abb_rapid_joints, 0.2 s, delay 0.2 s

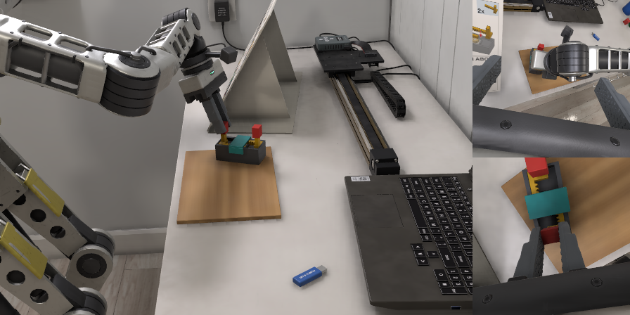R joints 68 13 -81 92 -131 98 99, 474 -28 817, 31 -16 -94, -42 -91 1, 19. L joints 76 64 -45 142 -98 69 52, 374 113 1092, 58 -57 -59, -55 -80 24, 110. Torso joints 356. Base. Camera 419 -1223 1324, 6 90 -44, 99 -9 -5
T_ROB_R: MoveAbsJ [67.9,13.1,-81.4,91.8,-131.2,98.0,99.3], vmax, fine, tool0;
T_ROB_R: g_MoveTo 18.6;
T_ROB_L: MoveAbsJ [75.7,64.0,-44.7,141.9,-97.8,69.1,52.1], vmax, fine, tool0;
T_ROB_L: g_MoveTo 110.0;
Set_torso [356.2];
Set_base [0.0,0.0,0.0];

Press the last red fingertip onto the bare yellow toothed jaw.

T_ROB_R: MoveAbsJ [67.8,13.2,-81.3,91.7,-131.0,97.9,99.1], vmax, fine, tool0;
T_ROB_R: g_MoveTo 32.6;
Set_base [-0.1,0.0,0.0];
